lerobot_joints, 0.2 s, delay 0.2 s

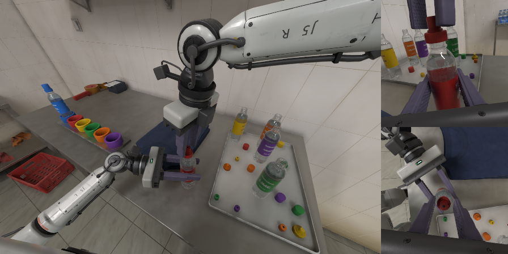R joints 125 2 -105 91 -57 71 17, 390 89 220, 6 13 -99, 89 -45 0, 39. L joints -2 37 -12 118 -76 54 -66, 395 59 109, 25 -95 -17, -97 -25 0, 50. Torso joints 347. Base. Head 14 40. Camera 153 20 506, 74 18 -64, 24 -97 0
{"right_j1.pos": 124.9, "right_j2.pos": 2.3, "right_j3.pos": -105.0, "right_j4.pos": 90.9, "right_j5.pos": -56.9, "right_j6.pos": 70.6, "right_j7.pos": 17.3, "right_grip.pos": 31, "left_j1.pos": -2.2, "left_j2.pos": 37.3, "left_j3.pos": -12.3, "left_j4.pos": 117.9, "left_j5.pos": -76.0, "left_j6.pos": 53.6, "left_j7.pos": -65.7, "left_grip.pos": 39, "t1.pos": 347.2, "forward.pos": 0.0, "left.pos": 0.0, "turn_left.pos": 0.0, "pan.pos": 13.7, "tilt.pos": 40.1}

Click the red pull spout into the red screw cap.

{"right_j1.pos": 126.1, "right_j2.pos": 2.2, "right_j3.pos": -103.0, "right_j4.pos": 88.0, "right_j5.pos": -54.9, "right_j6.pos": 74.6, "right_j7.pos": 14.8, "right_grip.pos": 31, "left_j1.pos": -2.1, "left_j2.pos": 37.3, "left_j3.pos": -12.4, "left_j4.pos": 117.9, "left_j5.pos": -76.1, "left_j6.pos": 53.6, "left_j7.pos": -65.6, "left_grip.pos": 36, "t1.pos": 347.2, "forward.pos": -0.1, "left.pos": 0.0, "turn_left.pos": 0.0, "pan.pos": 13.9, "tilt.pos": 40.1}
